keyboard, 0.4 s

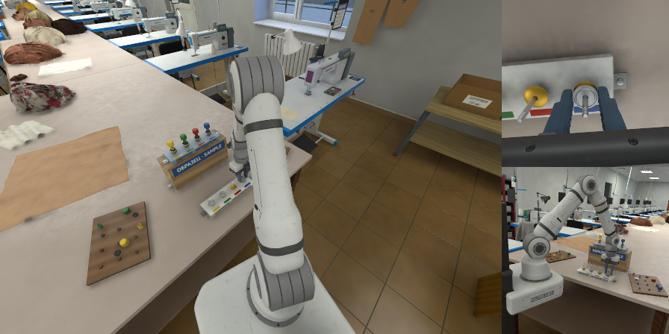R -39 680 573, 0 100 0, 71 0 71, 29. Base. Camera 730, 0 73 69, 100 0 0

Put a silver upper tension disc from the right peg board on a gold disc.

> f3 z15
